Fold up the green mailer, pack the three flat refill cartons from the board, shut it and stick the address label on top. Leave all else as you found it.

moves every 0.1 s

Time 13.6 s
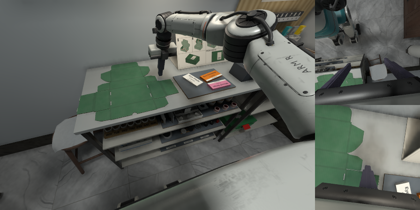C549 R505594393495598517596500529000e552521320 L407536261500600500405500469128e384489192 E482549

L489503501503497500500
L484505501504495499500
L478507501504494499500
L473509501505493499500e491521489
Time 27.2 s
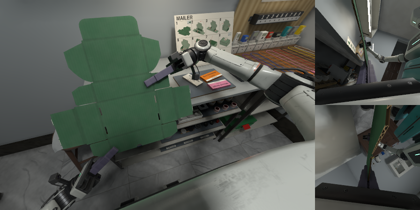C549 R490564332416526452522436427003e597552310 L461606288571456555524441423003e391588197 E482549

R500501501502500500500 L500499500498500499500
R499504505511500503500 L501496498484500494500e488485488
R498508510522500506500 L501491497468500489500e478469478
R496514514529500509500 L500487499458500486500e473457475
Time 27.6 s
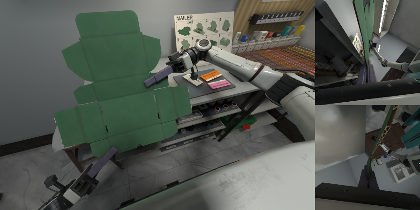C549 R489566335415529456525449418003e598552309 L462604288568466565519422440003e386582193 E482549

R495522518532500509500 L498485503453500485500e473452481
R494528519533500509500 L497483508451499484500e474449490
R495529516531500508500 L498483510453499485500
R497522510521500505500 L499488508467499489500
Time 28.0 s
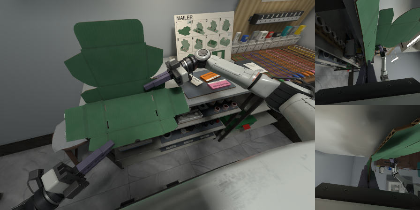C549 R487578343410533473528499404003e599557307 L461597290565508575497401513003e374559188 E482549

R498512504510499502500 L499494506483499494500
R498506502506500501500 L498497505490499496500
R499506501505500501500 L498497505491499497500
R499506501504500501500 L499497505491499497500
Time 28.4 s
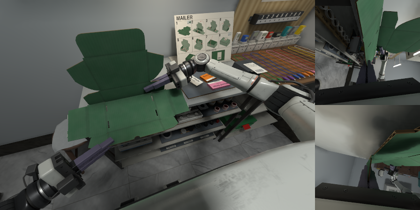C549 R486581344409534476529508405003e599559306 L461596291566516574491405529003e372554189 E482549

R498506502504500501500 L498497506491499497500
R498505502504500501500 L498497506491500498500
R499505501504500501500 L498497506491500498500
R499505501504500501500 L498498505491500497500
